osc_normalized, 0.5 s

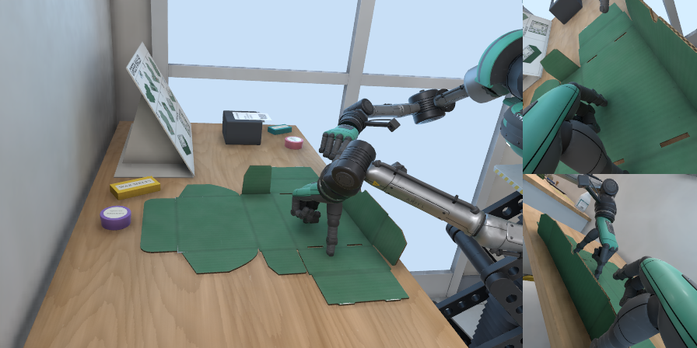R 488 -47 56, 21 50 -84, 38 75 55, 72, tips 15 -13 123, 15 105 124, 6 44 75, -10 40 66, -21 39 60. L 553 164 13, 2 -1 -100, -32 95 -1, 72, tips 15 14 122, 16 -103 124, 6 -44 74, -10 -40 66, -21 -39 60. Base. Camera 687 891 454, -2 -91 -41, -100 -2 8

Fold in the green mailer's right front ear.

[0.211, -0.076, 0.022, 0.079, -0.043, 0.250, -0.51, 0.000, 0.000, 0.000, 0.000, 0.000, 0.000, 0.000, 0.000, 0.000, 0.000, 0.000, 0.000, 0.000, 0.000, 0.000, 0.000, 0.000, 0.000, 0.000, 0.000, 0.000, -0.19, 0.000, 0.000, 0.000, 0.000, 0.000, 0.000, 0.000, 0.000, 0.000, 0.000, 0.000, 0.000, 0.000, 0.000, 0.000, 0.000, 0.000, 0.000]
